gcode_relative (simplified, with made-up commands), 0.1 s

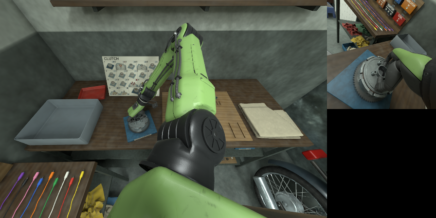R 383 -343 68, 0 0 -100, 63 78 0, 20, tips 17 22 107, 17 71 108, 6 44 64, -10 43 57. Base. Head -66 52. Camera 81 -69 661, 25 -56 -79, -91 -41 0

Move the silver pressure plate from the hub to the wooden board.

G91 G1 X0.3 Y-0.7 Z1.8 A0.0 B0.0 C0.0 S5.5
